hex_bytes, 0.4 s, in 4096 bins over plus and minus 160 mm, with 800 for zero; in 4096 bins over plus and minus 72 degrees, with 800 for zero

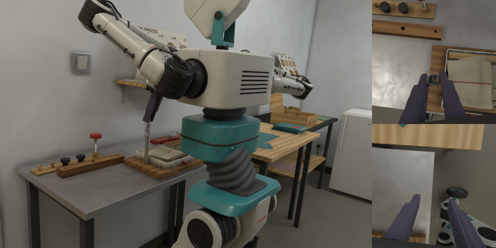R 277 213 1405, 0 100 0, 72 0 -70, 50. L -132 227 1110, -31 94 15, 43 0 90, 21. Base. Camera 450, 2 21 98, 100 -7 0

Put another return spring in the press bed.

8008008008008008009C27AE7FE8D8800800800FFF800800800
